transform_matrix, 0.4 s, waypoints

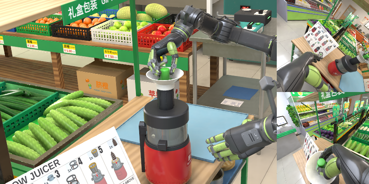R 510 -24 402, -5 67 -75, 100 6 -1, 24, tips 15 24 124, 24 62 125, 6 64 126, -10 43 56, -22 42 51. L 333 285 346, 15 -88 -45, -89 -32 32, 96, tips 15 12 123, 21 -106 124, 4 -106 125, -13 -107 122, -28 -104 102. Base. Camera 453 1290 905, 10 -91 -40, -99 -8 -6
right matrix: -0.043 0.998 -0.046 0.510 0.744 0.063 0.665 -0.024 0.667 -0.006 -0.745 0.402; gripper: 0.024; thumb: 0.015 0.024 0.124; index: 0.024 0.062 0.125; middle: 0.006 0.064 0.126; ring: -0.010 0.043 0.056; little: -0.022 0.042 0.051
left matrix: 0.428 -0.891 0.150 0.333 -0.350 -0.316 -0.882 0.285 0.833 0.324 -0.448 0.346; gripper: 0.096; thumb: 0.015 0.012 0.123; index: 0.021 -0.106 0.124; middle: 0.004 -0.106 0.125; ring: -0.013 -0.107 0.122; little: -0.028 -0.104 0.102
base: 0.000 0.000 0.000

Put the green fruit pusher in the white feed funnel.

right matrix: -0.043 0.998 -0.046 0.508 0.744 0.063 0.665 -0.026 0.667 -0.006 -0.745 0.418; gripper: 0.049; thumb: 0.016 0.008 0.124; index: 0.024 0.083 0.125; middle: 0.006 0.084 0.125; ring: -0.010 0.041 0.060; little: -0.021 0.040 0.053
left matrix: 0.430 -0.889 0.159 0.333 -0.348 -0.325 -0.879 0.285 0.833 0.323 -0.449 0.346
